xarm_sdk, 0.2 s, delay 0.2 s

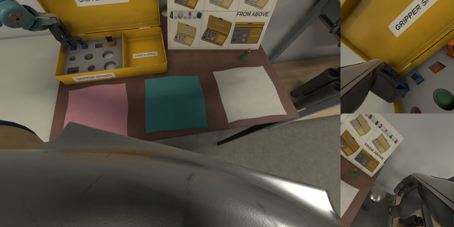R 619 -391 182, 0 0 -100, 99 13 0, 40, tips 15 19 124, 21 74 125, 4 74 125. L 501 546 62, 3 0 -100, -88 -48 -3, 23, tips 15 -27 124, 21 -66 125, 4 -66 125. Base. Head 14 69. Camera 145 14 461, 35 9 -93, 25 -97 0
right.set_servo_cartesian([618.8, -391.1, 182.3, -179.9, 0.0, 97.6])
right.set_gripper_position(355)
right.move_thumb(15.2, 19.1, 124.0)
right.move_index(21.1, 74.0, 125.4)
right.move_middle(4.2, 74.4, 125.1)
left.set_servo_cartesian([500.7, 545.9, 61.8, -178.4, -0.9, -61.4])
left.set_gripper_position(207)
left.move_thumb(14.7, -27.5, 123.8)
left.move_index(21.4, -65.8, 125.2)
left.move_middle(3.7, -65.9, 125.1)
base.move(0.0, 0.0, 0.0)
head.move(14.4, 68.8)

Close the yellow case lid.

right.set_servo_cartesian([618.5, -391.1, 182.3, -179.9, 0.0, 97.6])
right.set_gripper_position(357)
right.move_thumb(14.8, 18.9, 123.9)
right.move_index(21.0, 74.6, 125.3)
right.move_middle(4.2, 73.5, 125.1)
left.set_servo_cartesian([495.8, 542.5, 127.9, -179.4, -0.2, -65.9])
left.set_gripper_position(209)
left.move_thumb(14.6, -27.2, 123.8)
left.move_middle(3.8, -65.3, 125.1)
